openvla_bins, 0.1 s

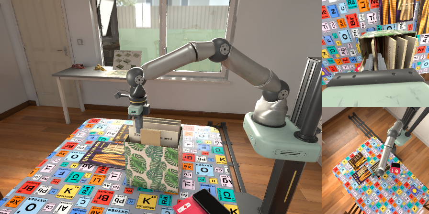R -90 93 816, 1 92 40, 22 -39 89, 13. Base. Camera 691, 0 -91 -40

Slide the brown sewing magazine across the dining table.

127 114 125 128 128 128 30 128 128 128
